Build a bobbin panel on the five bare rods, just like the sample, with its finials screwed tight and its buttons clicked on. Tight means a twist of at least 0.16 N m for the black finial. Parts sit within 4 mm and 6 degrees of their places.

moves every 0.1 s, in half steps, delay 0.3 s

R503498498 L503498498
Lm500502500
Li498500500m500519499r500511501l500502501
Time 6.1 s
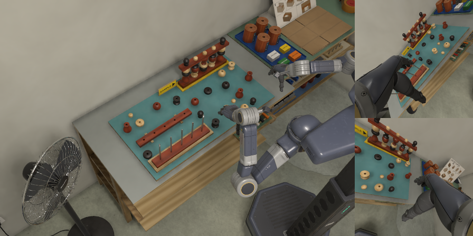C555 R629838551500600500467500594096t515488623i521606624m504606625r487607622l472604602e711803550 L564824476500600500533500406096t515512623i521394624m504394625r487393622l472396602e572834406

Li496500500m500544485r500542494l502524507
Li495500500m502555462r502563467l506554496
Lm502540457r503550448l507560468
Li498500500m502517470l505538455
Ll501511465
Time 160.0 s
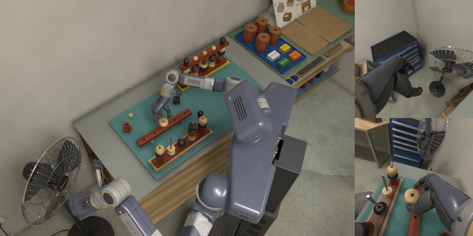C555 R489861502524592468419500441029t515516624i516575626m506545563r490542556l478542551e572823528 L420785367484591537592500540037t515489624i515417626m506457574r490460566l479461559e497774303

R557458459500464500500
R555466463500468500500
R541482471499476498500
R526498481497484499500
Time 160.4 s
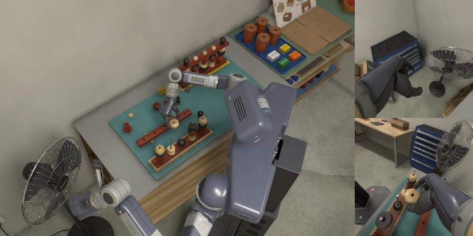C555 R500852494531592475436500423029t515516624i516575626m506545563r489543556l478542551e574820530 L420786367484591537592500540037t515489624i515417626m506457574r490460566l479461559e497774303

R513508491497490499500
R505510497
R502508499
hold
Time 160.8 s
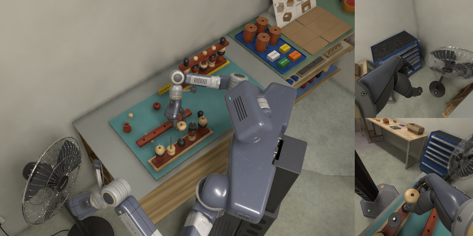C555 R507851489535591478448500415029t515516624i516575626m506545563r489543556l478542551e575821530 L420785367484591537592500540037t515489624i515417626m506457574r490460566l479461559e497774303

hold
hold
R503508501502500499500
R504518500
R504522500
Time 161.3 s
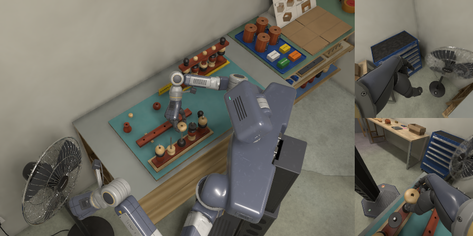C555 R507852489535591478448500415029t515516624i516575626m506545563r489543556l478542551e575821530 L420785367484591537592500540037t515489624i515417626m506457574r490460566l479461559e497774303

R503522501e503502498
R503528501
R503538501
R502558499
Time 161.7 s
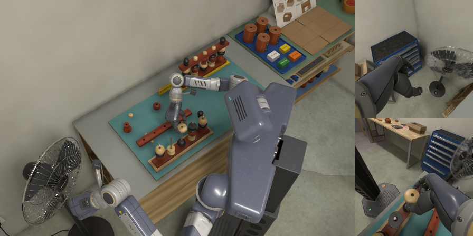C555 R507856489535591479448500415029t515516624i516575626m506545563r489543556l478542551e575822529 L420785367484591537592500540037t515489624i515417626m506457574r490460566l479461559e497774303

R503574501
R503578501e502522485
R502572499
R500556500
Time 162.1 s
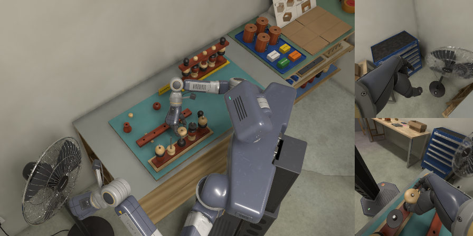C555 R507869489536591479448500415029t515516624i516575626m506545563r489543556l478542551e576827525 L420785367484591537592500540037t515489624i515417626m506457574r490460566l479461559e497774303

R502536499t501510499i500490498
R503518501t500504500i500497500
R503506501t500499500i500501500
Rt500498500i501502500
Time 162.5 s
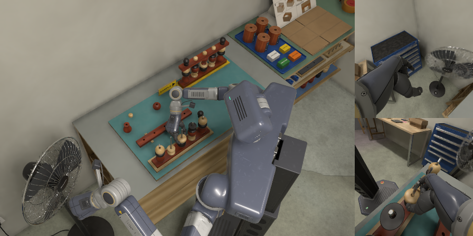C555 R507881490536591479448501415029t515516624i516575626m506545563r489543556l478542551e576831523 L420785367484591537592500540037t515489624i515417626m506457574r490460566l479461559e497774303

R502500499t500497500i500503500
Rt500496500i500504500
Ri500505500m500499505r500500503l501498503
Rm500498507r500499503l500499503
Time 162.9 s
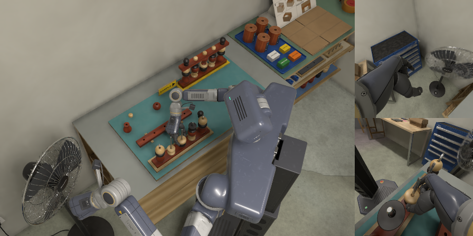C555 R507883489535591479448500415032t515514624i516578626m506545563r489543556l478542551e576831522 L420785367484591537592500540037t515489624i515417626m506457574r490460566l479461559e497774303

R502490503500502500500m500498508r500498507l500499504
R498466508500506500500i499501500m500500506r500499503
R492454521500512500500t500499500i499502500m500500504r500500502l501498504
R482464542500524500500r500500502
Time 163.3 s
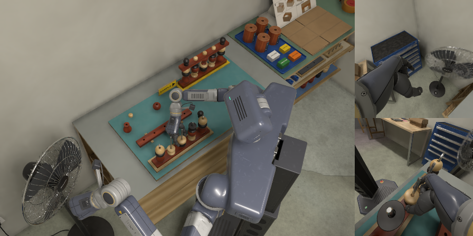C555 R507883489536591479448501415037t515511624i516582626m506543568r490542559l478541554e576831522 L420785367484591537592500540037t515489624i515417626m506457574r490460566l479461559e497774303

R475480557500534500500t500499500m500500501l501499503e506486510
R472492563500538500500r500500502e507488507
R472502563500538500500r500500502e504496502
R472508563501536502500r500500502l500500501e503500501
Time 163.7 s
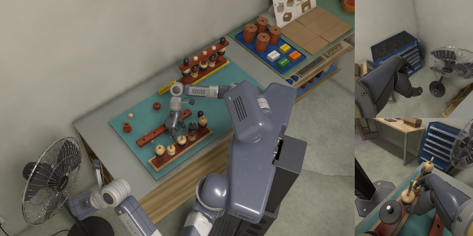C555 R503875498531591473434501425039t515510624i515584626m506543574r490541563l478539558e578828525 L420785367484591537592500540037t515489624i515417626m506457574r490460566l479461559e497774303

R472510563501536502500
R472512563501538502500
R472514560501538502500
R472516560500538500500
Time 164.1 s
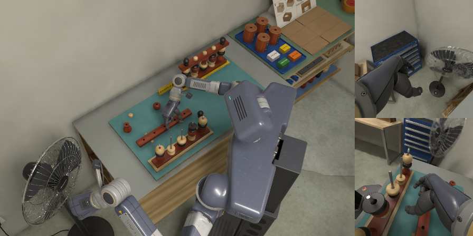C555 R496876510523591466417501444039t515509624i515584626m506543574r490541565l478539559e578828525 L420786367484591537592500540037t515489624i515417626m506457574r490460566l479461559e497774303

R473516562502538499500
R472514563503536501500e490496504
R471514562501536502500e489496505
R472514560501538502500e487498501
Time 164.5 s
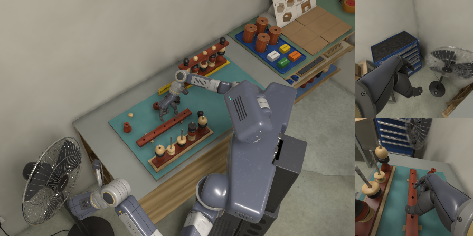C555 R489879524513591460404501471039t515509624i515584626m506543574r490541566l478539560e577829524 L420785367484591537592500540037t515489624i515417626m506457574r490460566l479461559e497774303

R472516560501538502500e486500500
R472516560501538502500
R474516559503536501500
R473514558503536501500
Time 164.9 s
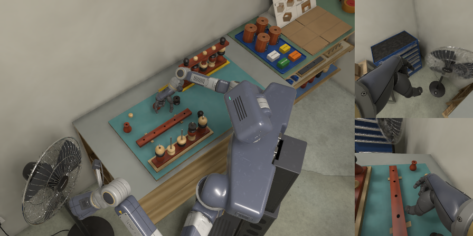C555 R482883538501591459400501499039t515509624i515584626m506543574r490541566l478539560e574828525 L420785367484591537592500540037t515489624i515417626m506457574r490460566l479461559e497774303

R477514550500532500500
R483512537500524500500
R489508524501516502500
R496506512501508502500
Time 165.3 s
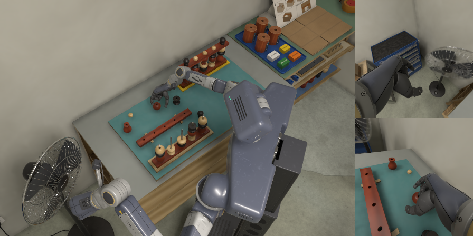C555 R475887551489591461404500527039t515509624i515584626m506543574r490541566l478539560e570828525 L420785367484591537592500540037t515489624i515417626m506457574r490460566l479461559e497774303

R500506504
R500502500502502499500
hold
hold
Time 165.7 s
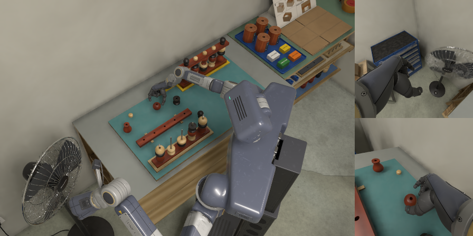C555 R473889556485591462407500536039t515509624i515584626m506543574r490541566l478539560e568828525 L420785367484591537592500540037t515489624i515417626m506457574r490460566l479461559e497774303

R503520501
R503538501t500504500i500497500
R502540499i500496500
R502530499t500504500i500496500
